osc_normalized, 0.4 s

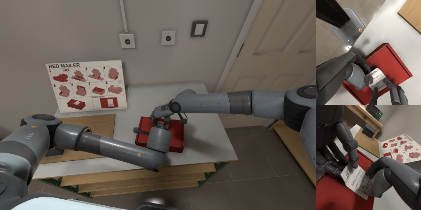R 520 55 892, 0 0 -100, 1 100 0, 32, tips 15 24 124, 26 73 125, 6 73 125, -15 73 121. L 447 55 906, 86 2 -51, 51 2 86, 7, tips 17 -37 122, 25 -59 124, 6 -60 123, -13 -57 121. Base. Head 9 50. Camera 126 11 1513, 64 10 -76, 15 -99 0

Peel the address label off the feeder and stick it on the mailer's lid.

[0.000, 0.003, 0.004, 0.000, 0.000, 0.000, 0.27, 0.008, -0.017, 0.000, 0.000, 0.000, 0.000, 0.000, 0.000, 0.000, 0.000, 0.000, 0.000, 0.000, 0.000, 0.000, 0.000, 0.000, 0.000, 0.87, 0.000, 0.000, 0.000, 0.000, 0.000, 0.000, 0.000, -0.009, 0.001, 0.000, 0.000, 0.000, 0.000, 0.000, 0.000, 0.000, 0.000]
